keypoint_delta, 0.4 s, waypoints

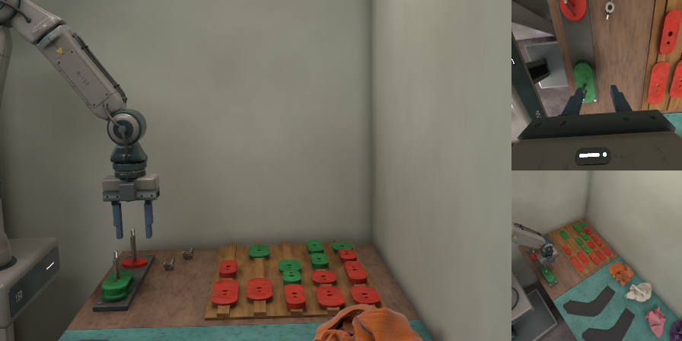R -268 343 1369, 0 100 2, 100 0 -1, 51. Base. Camera 478, -1 16 99, 100 3 0

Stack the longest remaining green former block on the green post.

R640524560512495549503491549 B500500500
